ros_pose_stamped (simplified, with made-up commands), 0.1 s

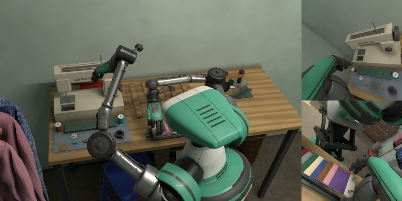R 410 -144 838, 1 1 -100, -77 64 0, 65, tips 15 7 124, 24 87 125, 7 87 125, -10 41 62, -22 40 56. L 549 26 1156, 0 0 -100, -100 0 0, 96, tips 15 12 123, 21 -106 124, 4 -106 125, -13 -107 122, -28 -104 102. Base. Camera -176 752 1986, 43 -61 -67, -80 -60 4
right_pose: {position: {x: 0.4103, y: -0.1440, z: 0.8383}, orientation: {x: -0.422, y: 0.906, z: 0.004, w: 0.006}}
right_gripper: {position: 0.0652}
right_thumb: {thumb_x: 0.0154, thumb_y: 0.0069, thumb_z: 0.1242}
right_index: {index_x: 0.0242, index_y: 0.0872, index_z: 0.1255}
right_middle: {middle_x: 0.0065, middle_y: 0.0871, middle_z: 0.1252}
right_ring: {ring_x: -0.0103, ring_y: 0.0408, ring_z: 0.0618}
right_little: {little_x: -0.0220, little_y: 0.0398, little_z: 0.0556}
left_pose: {position: {x: 0.5493, y: 0.0260, z: 1.1558}, orientation: {x: 0.707, y: -0.707, z: 0.001, w: 0.000}}
left_gripper: {position: 0.0960}
left_thumb: {thumb_x: 0.0151, thumb_y: 0.0120, thumb_z: 0.1231}
left_index: {index_x: 0.0211, index_y: -0.1057, index_z: 0.1242}
left_middle: {middle_x: 0.0040, middle_y: -0.1062, middle_z: 0.1253}
left_ring: {ring_x: -0.0125, ring_y: -0.1069, ring_z: 0.1215}
left_little: {little_x: -0.0281, little_y: -0.1044, little_z: 0.1022}
base: {forward: 0.0000, left: 0.0000, turn_left: 0.000}

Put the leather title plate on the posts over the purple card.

right_pose: {position: {x: 0.4121, y: -0.1456, z: 0.8579}, orientation: {x: -0.406, y: 0.914, z: 0.007, w: 0.009}}
right_gripper: {position: 0.0648}
right_thumb: {thumb_x: 0.0153, thumb_y: 0.0072, thumb_z: 0.1247}
right_index: {index_x: 0.0241, index_y: 0.0868, index_z: 0.1255}
right_middle: {middle_x: 0.0065, middle_y: 0.0867, middle_z: 0.1252}
right_ring: {ring_x: -0.0103, ring_y: 0.0405, ring_z: 0.0653}
right_little: {little_x: -0.0210, little_y: 0.0388, little_z: 0.0596}
left_pose: {position: {x: 0.5494, y: 0.0261, z: 1.1558}, orientation: {x: 0.707, y: -0.707, z: 0.001, w: 0.000}}
